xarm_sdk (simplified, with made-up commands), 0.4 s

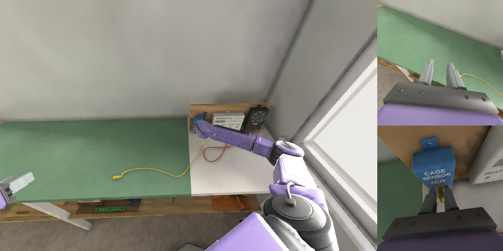R 635 -406 78, 67 -33 -67, -45 -89 0, 22. L 527 317 281, 84 -17 -52, -20 -98 0, 34. Base. Head -29 41. Camera 124 -40 658, 66 -36 -66, -48 -88 0
right.set_servo_cartesian([635.5, -406.0, 78.2, -180.0, -48.2, -26.6])
right.set_gripper_position(196)
left.set_servo_cartesian([527.0, 317.0, 281.0, 179.7, -58.8, -11.2])
left.set_gripper_position(304)
base.move(0.0, 0.0, 0.0)
head.move(-28.8, 41.3)

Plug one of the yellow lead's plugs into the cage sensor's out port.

right.set_servo_cartesian([635.0, -405.9, 77.9, -179.9, -48.1, -26.6])
right.set_gripper_position(0)
left.set_servo_cartesian([527.1, 316.9, 281.0, 179.7, -58.8, -11.2])
base.move(0.1, 0.0, 0.0)
head.move(-28.7, 41.3)
